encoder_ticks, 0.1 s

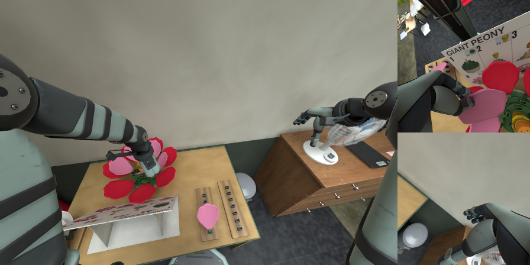R joints 161 -16 -55 114 -55 -20 -4, 454 -332 521, 0 0 -100, 100 0 0, 81, tips 13 -10 103, 18 89 104, 3 90 105, -11 90 102. L joints 154 0 0 124 -5 -33 -132, 402 218 333, 38 36 -85, 60 60 52, 0, tips 13 -32 104, 20 -42 105, 5 -43 104, -9 -36 46. Torso joints 840. Base. Camera 135 2 826, 71 2 -71, 3 -100 0
3874,1869,1419,3345,1421,1821,1997,81,13,-10,103,18,89,104,3,90,105,-11,90,102,3797,2045,2051,3454,1988,1669,545,0,13,-32,104,20,-42,105,5,-43,104,-9,-36,46,840,0,0,2048

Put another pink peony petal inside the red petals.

3873,1870,1420,3343,1422,1821,1997,81,13,-10,103,18,89,104,3,90,105,-11,90,102,3748,2041,2024,3476,1985,1734,462,0,15,-43,100,18,-35,103,5,-39,101,-9,-36,46,840,0,0,2048
